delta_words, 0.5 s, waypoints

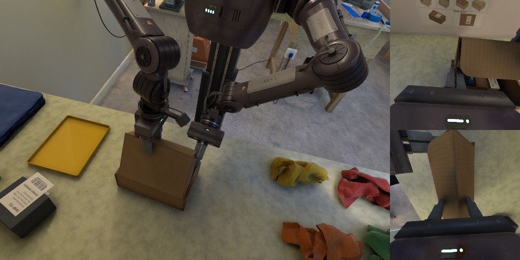R -58 544 428, 0 100 0, -34 0 -94, 52. L 74 602 408, -30 48 -83, -94 -1 33, 2. Base. Camera 741, 9 74 67, 99 -12 0

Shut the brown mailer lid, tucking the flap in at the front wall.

R left 3 down 15 near 9 tipnear 3 tipleft 1 close 18 L away 1 tipaway 0 close 2 B500500500
